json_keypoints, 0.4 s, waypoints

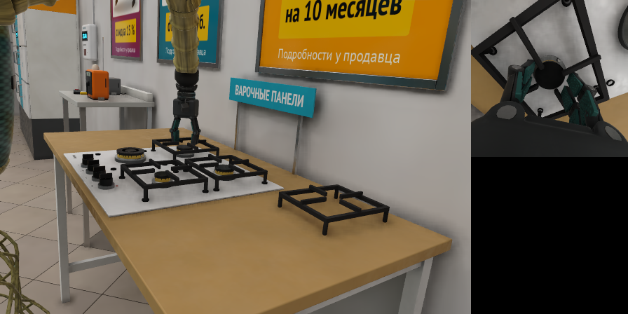R 700 295 65, 1 0 -100, -80 61 -1, 61. Base. Camera 283 -965 344, 43 87 -24, 90 -43 7
{"arm": {"points": [699.4, 295.4, 184.7, 732.2, 270.4, 65.0, 668.1, 319.4, 64.4]}, "base": [0.0, 0.0, 0.000]}

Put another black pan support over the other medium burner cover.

{"arm": {"points": [699.3, 295.4, 178.7, 728.3, 273.4, 59.0, 672.0, 316.4, 58.5]}, "base": [0.0, 0.0, 0.001]}
